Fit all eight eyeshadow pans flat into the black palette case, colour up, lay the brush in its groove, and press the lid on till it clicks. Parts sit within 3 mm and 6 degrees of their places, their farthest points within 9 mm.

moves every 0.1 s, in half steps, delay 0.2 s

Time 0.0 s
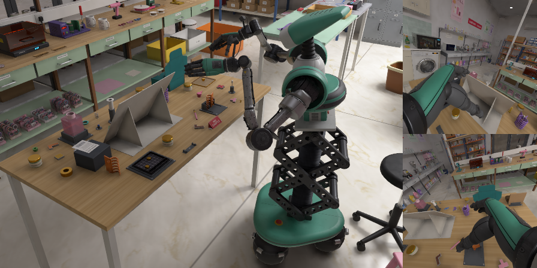C532 R518670719443566451432495573096t515488623i521606624m504606625r487607622l472604602e601696777 L492662633440553559579534551096t515512623i521394624m504394625r487393622l472396602e557715569

hold
Lm500502500
Li498500500m500519499r500511501l500502501
Li496500500m500544485r500542494l502524507
Li495500500m502554462r502563467l506554496
Lm502539457r503549448l507560468
Li498500500m502516470l505537455
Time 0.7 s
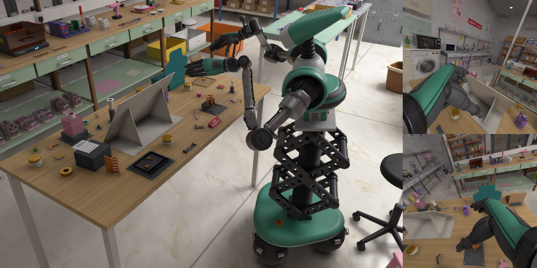C532 R518670719443566451432495573096t515488623i521606624m504606625r487607622l472604602e601696777 L492662633440553559579534551085t515512623i518395624m504430616r487425619l473412608e557715569

Ll501510466
Lm500501494
Lm500500496r500500498l500498495
Rm500498500 Lr500499496l501499497
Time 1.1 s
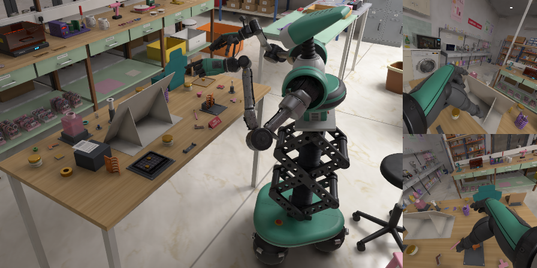C532 R518670719443566451432495573096t515488623i521606624m504606625r487607622l472604602e601696777 L492662633440553559579534551072t515512623i515395624m506456578r490460571l479462564e557715569

Ri498500500m500481499r500489501l500498501
Ri496500500m500456485r500458494l502476507 Lr500500498l500500499
Ri495500500m502446462r502437467l506446496 Lr500500499
Rm502461457r503451448l507440468
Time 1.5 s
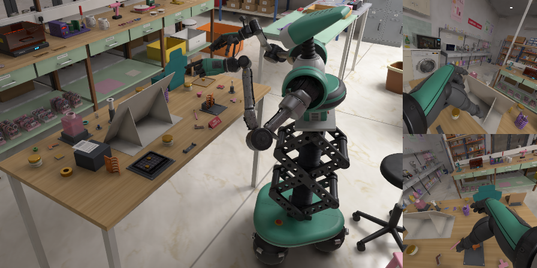C532 R518670719443566451432495573096t515488623i520606624m504593625r487598623l472602604e601696777 L492662633440553559579534551072t515512623i515394624m506456575r490460567l479461560e557715569

Ri498500500m502484470l505463455
Rl501490466
Rm500499494
Ri500499500m500500496r500501495l500501494
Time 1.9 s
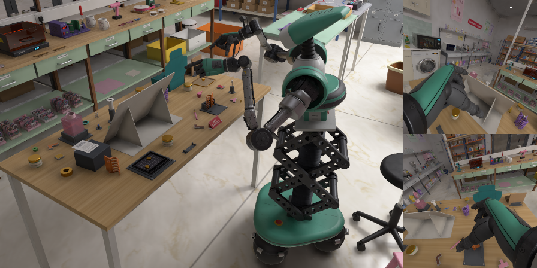C532 R518670719443566451432495573072t515488623i516605624m506544579r490539572l479537569e601696777 L492662633440553559579534551072t515512623i515394624m506456575r490460566l479461560e557715569

R500498500t500506501i500494501m500500497 L500498500t500494502i500505502
R500496500t500511501i500489501 L500496500t500489502i500511502
Rt500512501i500486498 Lt500489501i500511501
Rt500511499i500486492 Lt500490499i500512496
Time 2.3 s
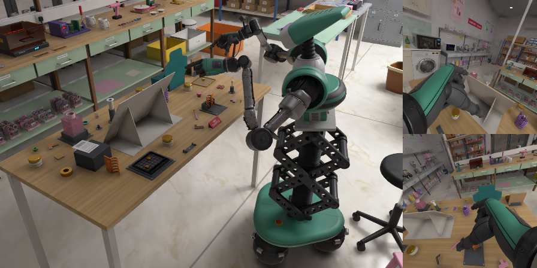C532 R518670719443566451432495573066t515492624i515601625m506544575r490540567l479539560e601696777 L492662633440553559579534551067t515509624i515398625m506456575r490460566l479461560e557715569

Rt500511493i500487484 Lt500492495i500510491
Rt500513485i500489486 Lt500490490i500512484
Rt500510484i501490491 Lt501488483i501511486
R501498498t501508489i501495497 L500496500t501490487i501510492
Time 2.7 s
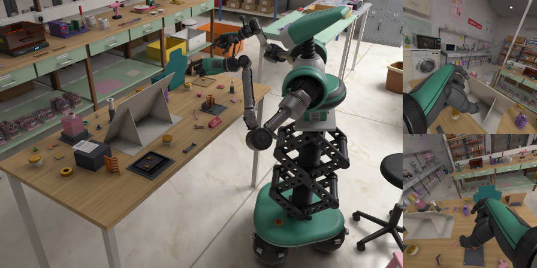C532 R518670719443566451432495573039t515508620i516580612m506544574r490540566l479539560e600696777 L492661633440553559579534551044t515495622i515416619m506456575r490460566l479461560e557714570

R503488499t501507496i501497500e495500492 L503486499t500489492i500503498e498500515
R503470499t500503498i500497500e492496482 L505470499t500494498i500504500e502494529
R504454500501500503500t500504499e494484475 L505454499501500503500t500495499i500503500e505480535
R505444499t500503500i500498500e490476473 L504446500e501470538
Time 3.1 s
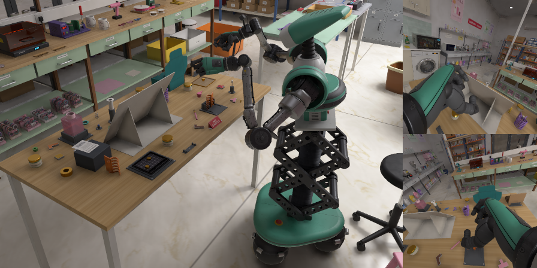C532 R518668719443566451432495573024t517519607i517573608m506544574r490540566l479539560e600696776 L492659633440553560579534550024t516480607i516426608m506456575r490460566l479461560e556714571

R503450499e491474476 L502450501e501468533
R498456499t500499500i500498500e494472478 L498456499t500501500i501503499m500500499e503468530
R497462501t500503499i501494498m500500497r500500498l500501498e500474481 L497464501t500497499i501507498m500500497r500500497l500500498e509470524
R497464501t500501500i500501500m501500500r499500500l500501500e501474482 L500464500t500502500i500499500m500501500r499500500l501500500e510470522
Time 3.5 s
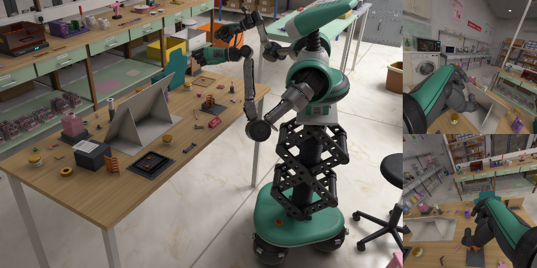C532 R519657719443566451432494573020t516522607i517571608m506544574r490540566l479539560e598692771 L493648633439552560579534551020t516477606i517429608m506456575r490460566l479461560e556709578

R500462500m500500501r500500501e500474481 L500462500t501499500i499500500m500500501r500500501e508470526
R500466500i499503501r500500501e499478478 L498466499i499497501l500500501e509474528
R497474501e501486475 L497474501498500499500t500499500e514478531
R496488500499500497500e501496475 L496486502e517490531
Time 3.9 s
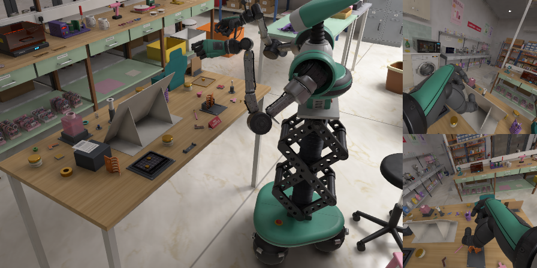C532 R518649719443566451432494573019t516523606i517570607m506544574r490540566l478540560e597686767 L492640633439552560579534551018t517477606i517431607m506457574r490460566l479461560e558702584

Re500504484 L499498502e511500521
hold
R500500500
hold
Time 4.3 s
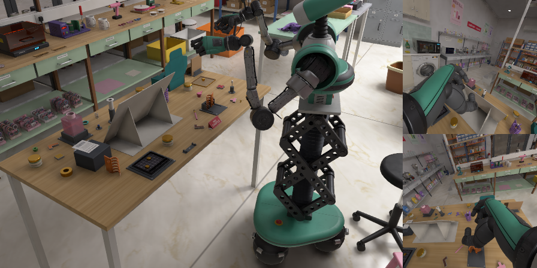C532 R518647719443566451432495573019t516523607i517571608m506544574r490540566l478540560e598685762 L492638633440553559579534550018t517476606i517430608m506456574r490460566l479461560e561700589

hold
R502498501502500501500
R502500501506496501500
R500504504513492501500e510488515 L500498500501500498500
R501508510522490499500e519478527
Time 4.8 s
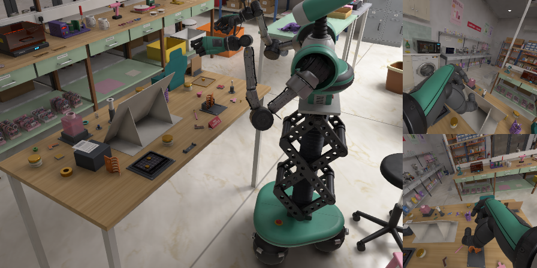C532 R518647719443566451432495573019t516523607i517571608m506544574r490540566l478540560e598685762 L492638633439553559579534550018t517476606i517430608m506456574r490460566l479461560e561700589

R501512517530486497500e527470537
R503516523535482495500e536464545
R505522531540478496500e544460547
R509526540544476493500e555456549
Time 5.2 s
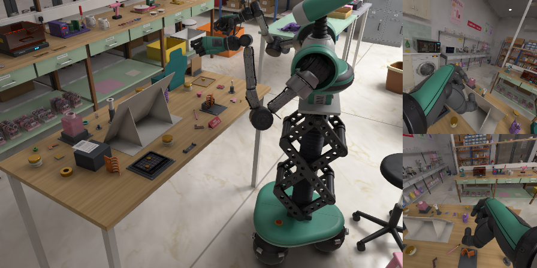C532 R518649721447574458426485566019t516523607i517571608m506544574r490540566l478540560e601681767 L492638633440553559580533550018t517476606i517430608m506456574r490460566l479461560e560700590

R513532552546476490500e566448550
R519534567544476489500e576442548
R524536577543478486500e584444543
R531532588540480487500e587442533
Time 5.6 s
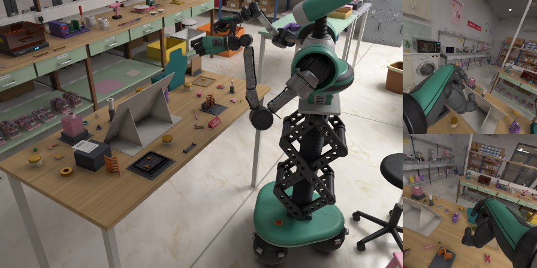C532 R520655730457587476416471545019t516523607i517571608m506544574r490540566l478540560e612671778 L492638633440553560580533550018t517476606i517430608m506456574r490460566l479461560e560700590

R538530597536482486500e600442527
R545528601531484486500e599446517
R551522602528486488500e598450507
R557520601524490491500e599460498
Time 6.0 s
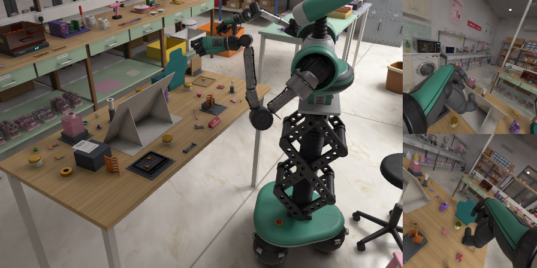C532 R526663749468595498408470523019t516523607i517571608m506544574r490540566l478540560e632660785 L492638633440553560580533550018t517476606i517430608m506456574r490460566l479461560e560700590

R559512597519494495500e597462490
R560510591514496496500e589470487
R559508581511498497500
R553502571510500499500
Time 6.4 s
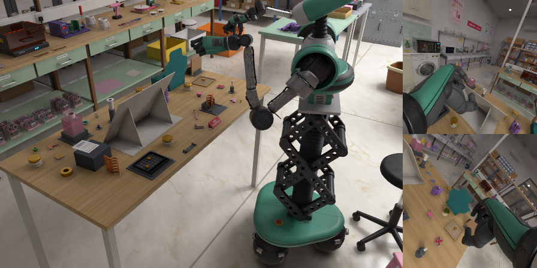C532 R538667771474596513404473510019t516523607i517571608m506544574r490540566l478540560e653650785 L492638633440553560580533550018t517476606i517430608m506456574r490460566l479461560e561700590

R545504557509500501500
R536500545506500501500
R527498530e528498488
R514500515502502501500e513502494
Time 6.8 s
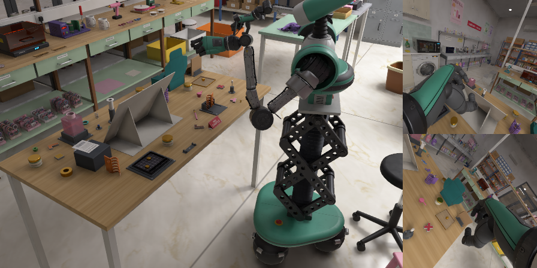C532 R549669787474595520404473507019t516523607i517571608m506544574r490540566l478540560e668645781 L492638633440553560580533550018t517476606i517430608m506456574r490460566l479461560e560700590

R504500505e504500498
R500500500e500502500
hold
hold
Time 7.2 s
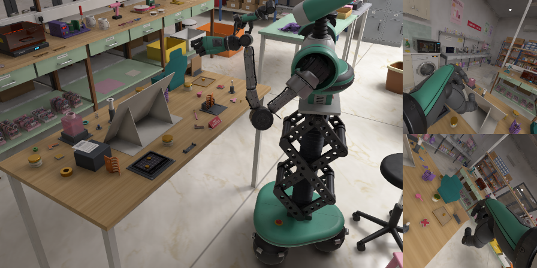C532 R553669791474594522404472508019t516523607i517571608m506544574r490540566l478540560e672645779 L492638633440553559580533550018t517476606i517430608m506456574r490460566l479461560e560700590

hold
L500498507496502502500
L501494522487508506500e498490487
L504492540477516512500e493480473
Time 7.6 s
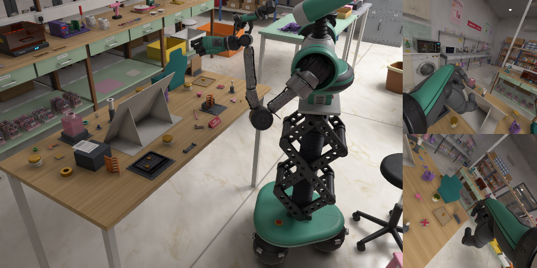C532 R553669791474594522404472508019t516523607i517571608m506544574r490540566l478540560e672645779 L492638633440553559580534550018t517476606i517430608m506456574r490460566l479461560e560700590

L509496556465524516500e491470460
L510506569454532519500e490462450
L511520576444538520500e491450441
L512542574438540519500e494442431
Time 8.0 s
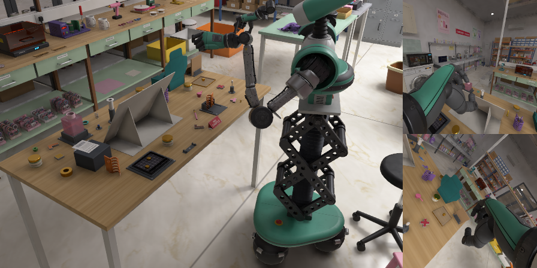C532 R553669791474594522404472508019t516523607i517571608m506544574r490540566l478540560e672645779 L493637643442560555581550531018t517476606i517430608m506456574r490460566l479461560e559696585

L510566562437542516500e504436423
L505590538436542511500e513432419
L498608511439538506500e523428418
L493618480444534500500e533428420
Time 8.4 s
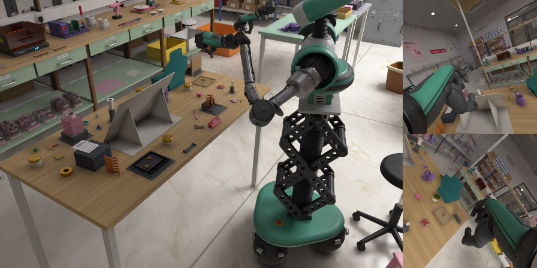C532 R553669792474594522404472508019t516523607i517571608m506544574r490540566l478540560e672645779 L495649656448575540576562481018t517476606i517430608m506456574r490460566l479461560e558684571

L490620450452528495500e546432423
L490616427461520491500e553436429
L490604411469514489500e554436439
L494590404478508487500e557448447
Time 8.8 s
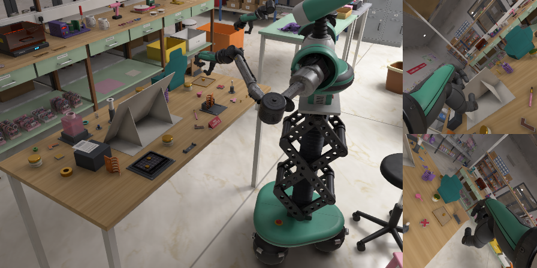C532 R552669791474594522404472508019t516523607i517571608m506544574r490540566l478540560e672645779 L494674650455588518568546443018t517476606i517430608m506456574r490460566l479461560e564670555

L498574406486504489500e555462458
L499556416492500490500e550470467
L501542431493498491500e540480475
L502526453e528484484
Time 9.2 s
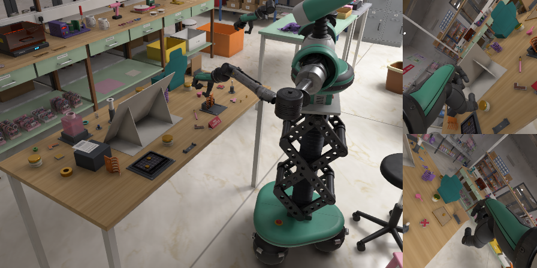C532 R553669791474594522404472508019t516523607i517571608m506544574r490540566l478540560e672645779 L493692630463593507568532434018t517476606i517430608m506456574r490460566l479461560e576659543

L502516473
hold
hold
hold
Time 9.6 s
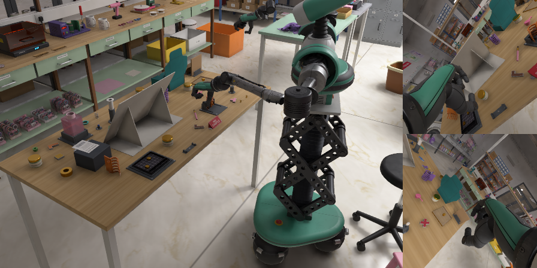C532 R553669791474594522404472508019t516523607i517571608m506544574r490540566l478540560e672645779 L493697621466594505569529434018t517476606i517430608m506456574r490460566l479461560e583655539

R497506501501496498500t500499500i500501500
R492514498502488497500t499494500i499506500
R478538494503476495500
R464562490505462491500t500496500
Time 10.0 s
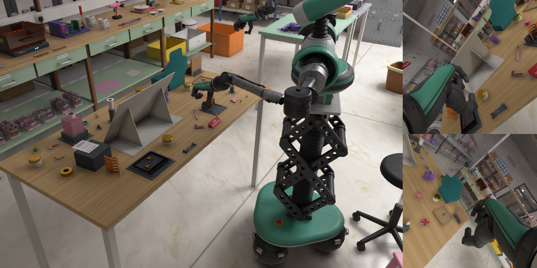C532 R552670791474594522404472506020t516523607i517571608m506544574r490540566l478540560e671645779 L493697621466594505569528434018t517476606i517430608m506456574r490460566l479461560e583655539

R452580488509448489500
R444588485513438489500
R442590484515434490500
R442590484518434492500
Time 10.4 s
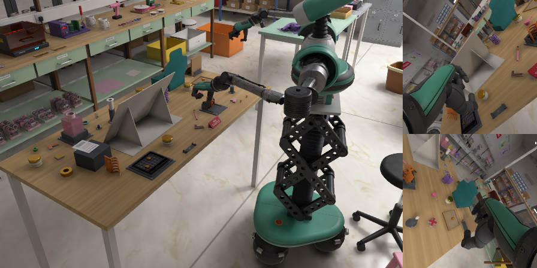C532 R544683789475595519406480474027t516518607i516577608m506544574r490540566l478540560e664647783 L494697621466594505569528434018t517476606i517430608m506456574r490460566l479461560e583655539

R441588482518434492500
R441588482517434491500
R444590485514436492500
R450590487513442494500
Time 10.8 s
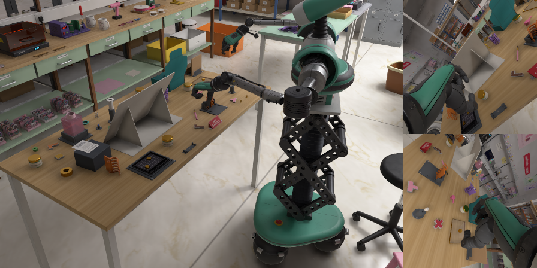C532 R531702785472595517428491431028t516518607i516577608m506544574r490540566l478540560e645655786 L494697621466594505569528434018t517476606i517430608m506456574r490460566l479461560e583655539

R464588490508456498500e420536483
R477588496505470499500
R489588498
R498588499502496501500
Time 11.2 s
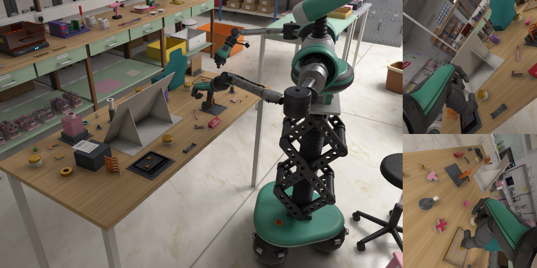C532 R521722782471595513458499409028t516518607i516577608m506544574r490540566l478540560e625665783 L493698621466594505569528434018t517476606i517430608m506456574r490460566l479461560e583656539

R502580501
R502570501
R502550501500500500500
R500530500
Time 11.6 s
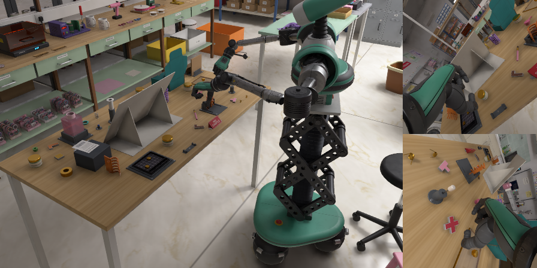C532 R521740782470595512462500407028t516518607i516577608m506544574r490540566l478540560e619672780 L493697621466594505569528434018t517476606i517430608m506456574r490460566l479461560e583656539

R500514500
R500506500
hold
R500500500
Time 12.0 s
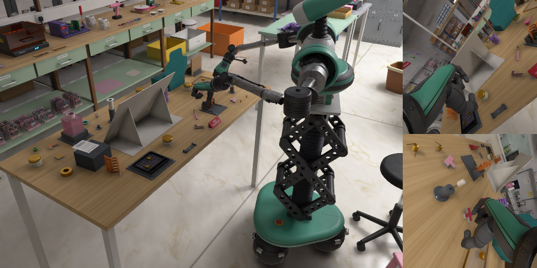C532 R520746782470595512462500407028t516518607i516577608m506544574r490540566l478540560e617676778 L493697621466594505569528434018t517476606i517430608m506456574r490460566l479461560e583656539

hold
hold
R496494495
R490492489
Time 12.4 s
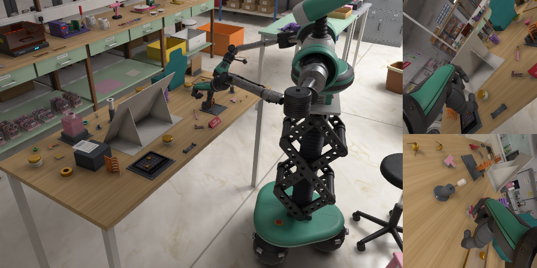C532 R520746782470595512462500407028t516518607i516577608m506544574r490540566l478540560e617676778 L493697621466594505569528434018t517476606i517430608m506456574r490460566l479461560e583656539

R473494475500498500500e476496493
R460498462
R456502460500498500500
R464508467
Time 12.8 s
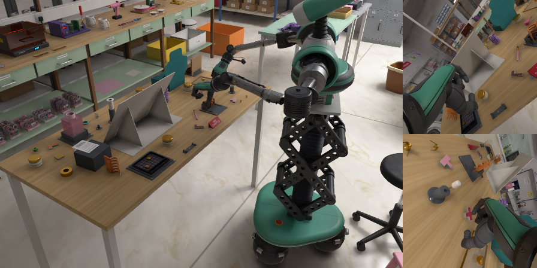C532 R517745779470595512463500407028t516518607i516577608m506544574r490540566l478540560e615675778 L494697621466594505569528434018t517476606i517430608m506456574r490460566l479461560e583656539

R479514481
R492516493
R500512500
hold
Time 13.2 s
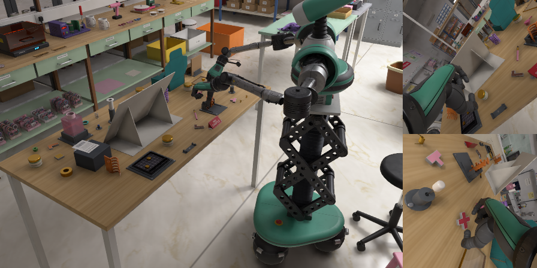C532 R510748773470595512463500407028t516518607i516577608m506544574r490540566l478540560e608677774 L493698621466594505569528434018t517476606i517430608m506456574r490460566l479461560e583656539

R501502498
hold
hold
hold
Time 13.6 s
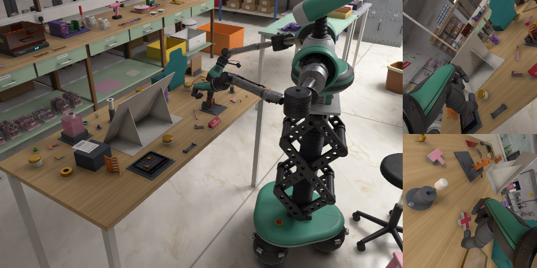C532 R510749773470595512463500407028t516518607i516577608m506544574r490540566l478540560e608678773 L493697621466594505569528434018t517476606i517430608m506456574r490460566l479461560e583656539

R496504495
R492508490
R487516487
R488522488
R493528491
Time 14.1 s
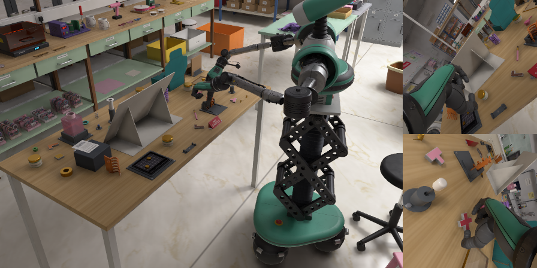C532 R509750771470595512463500407028t516518607i516577608m506544574r490540566l478540560e607678772 L493697621466594505569528434018t517476606i517430608m506456574r490460566l479461560e583656539

R498526496
R498518499
R502512501
hold
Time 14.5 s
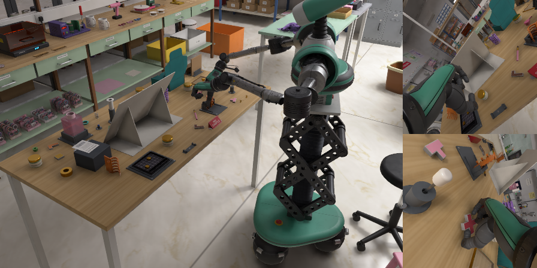C532 R507755770470595511464500407027t516518607i516576607m506544574r490540566l478540560e604681769 L493697621466594505569528434018t517476606i517430608m506456574r490460566l479461560e583656539

Rt500499500
Ri500501501
R502510501
hold
R502502504501498498500i500501502
R504496505t501502500i500498501
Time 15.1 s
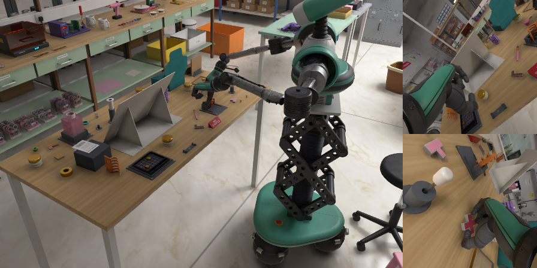C532 R507755770470595511463499407027t516518606i516576607m506544574r490540566l478540560e604682769 L494697621466594505569529434018t517476606i517430608m506456574r490460566l479461560e583656539

R502496504t501505500i501495501
hold
Rt500504500i500495500
Ri500495500
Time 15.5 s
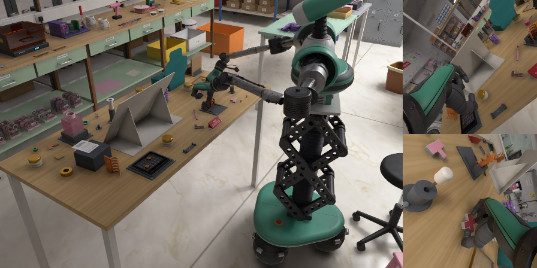C532 R508755770470595511464500407023t517520606i517573608m506544574r490540566l478540560e604681769 L493698621466594505569528434018t517476606i517430608m506456574r490460566l479461560e583656539

Ri500495500
Ri501495500
Rt501503500i501495500
Rt500501499i500498499
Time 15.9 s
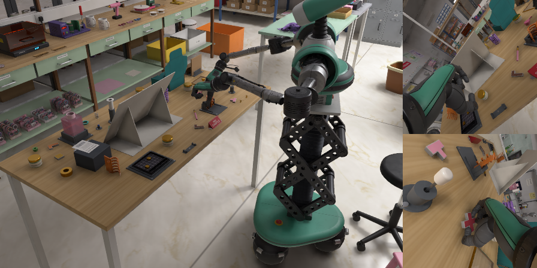C532 R508755770470595512464500407017t516523607i517568608m506544574r490540566l478540560e604681769 L493697621466594505569528434018t517476606i517430608m506456574r490460566l479461560e583656539

Rt500504499i500496498m500500498r500500498l501500498
Rt500507497i501493496m500500497r500500497
Rm500500497r500500497l501500497
Rm500500497r500500497
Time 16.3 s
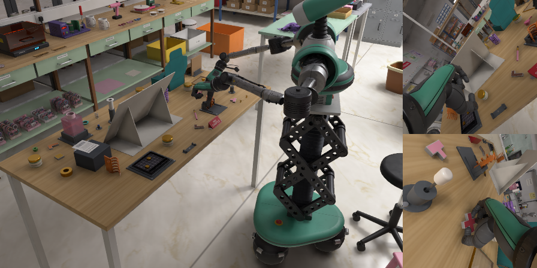C532 R508755770470595512464500407016t517524606i517566608m506544573r490540565l479540559e604681769 L493697621466594505569528434018t517476606i517430608m506456574r490460566l479461560e583656539

Rm500500497r500500497l500500498
Rm500500497r500500497l500500498
Rt500505498m500500497r500500497l500500498
hold
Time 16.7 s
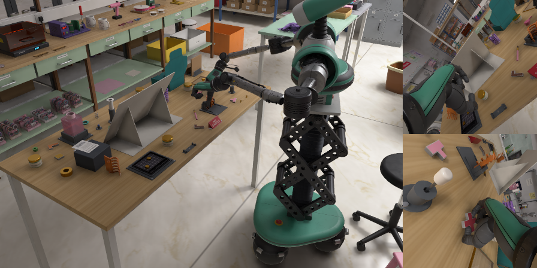C532 R508755770470595512464500407015t517525606i517567608m506544569r490540562l479540556e604681769 L493697621466594505569528434018t517476606i517430608m506456574r490460566l479461560e583656539

Rm500500497r500501497l500501498
hold
Rm500500497l500501498
R500498500m500501498r500501498l500501498
R500488500
R500472500
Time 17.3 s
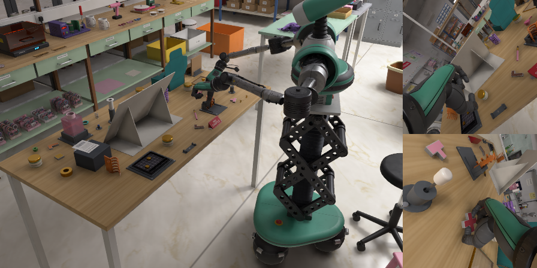C532 R508755770470595512464500407015t517525607i517567608m506544564r490541558l478541552e604681769 L493697621466594505569528434018t517476606i517430608m506456574r490460566l479461560e583656539

R500448500r499502499e514472520
R500428500e518464525
R502418501e518462525
R504416498497504501500
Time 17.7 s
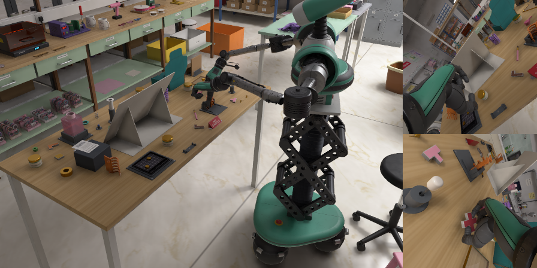C532 R508749770470595512464500407015t517525607i517567608m506545563r490542556l478542551e605678772 L493697621466594505569528434018t517476606i517430608m506456574r490460566l479461560e583656539

R511412493495514501500
R522412487491526499500
R533414480487540499500
R542414472482552503500
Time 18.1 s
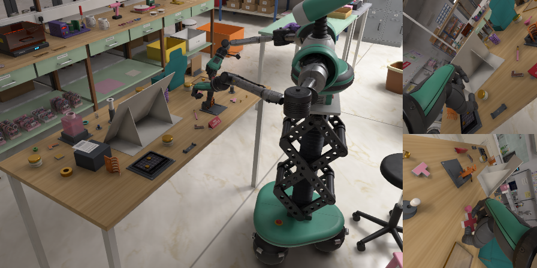C532 R509731769470595512460499408015t517525607i517567608m506545563r490543555l478542551e611671778 L493698621466594505569528434018t517476606i517430608m506456574r490460566l479461560e583656539

R550414467481558505500
R553414466480560507500
R552414463481560509500
R549414464482558510500
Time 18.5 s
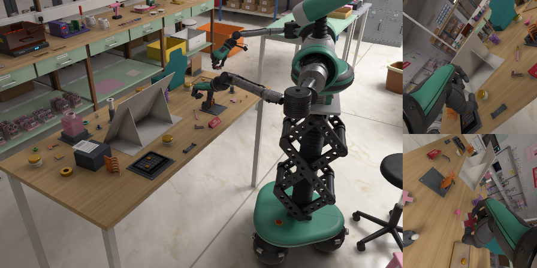C532 R518713765472595512431489429015t517525607i517567608m506545563r490543555l478542551e629662785 L493697621466594505569528434018t517476606i517430608m506456574r490460566l479461560e583656539

R542412469485550510500
R532414477488538509500
R518414485492524505500
R509416493496512502500
